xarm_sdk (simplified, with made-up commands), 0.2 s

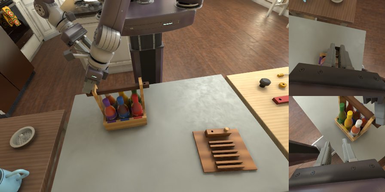R 209 -288 280, 33 55 -77, 86 -51 0, 32. L 384 -305 235, 0 -57 -82, -100 0 0, 14. Base. Camera 800 -113 614, -66 4 -75, 14 99 -7
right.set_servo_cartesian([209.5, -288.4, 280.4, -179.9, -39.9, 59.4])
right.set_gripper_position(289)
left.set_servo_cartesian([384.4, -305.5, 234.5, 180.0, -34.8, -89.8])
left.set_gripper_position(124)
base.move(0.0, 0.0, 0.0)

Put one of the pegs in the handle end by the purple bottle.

right.set_servo_cartesian([209.4, -288.1, 280.5, -179.9, -39.9, 59.4])
left.set_servo_cartesian([383.7, -305.4, 233.5, 179.9, -34.7, -90.3])
left.set_gripper_position(241)
base.move(0.1, 0.1, 0.0)
